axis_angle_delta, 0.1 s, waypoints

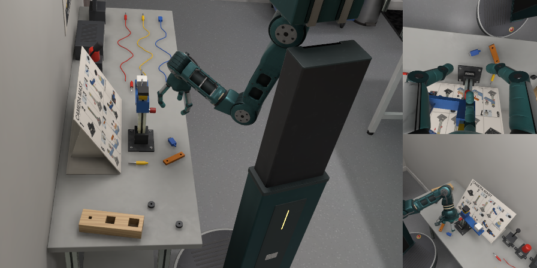R 349 210 188, 4 7 -100, -78 63 1, 73, tips 0 -45 153, 38 22 153, -39 23 153. Base. Camera -960 754 1360, 66 -33 -68, -35 -93 12

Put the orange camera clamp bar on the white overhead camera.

position: -4.2 0.7 -4.5; rotation: -0.72 0.53 -0.45 1.9; gripper: 7.4; thumb: 0.0 0.0 0.0; index: 0.0 0.0 0.0; middle: -0.1 0.0 0.0
base: 0.1 0.0 0.0
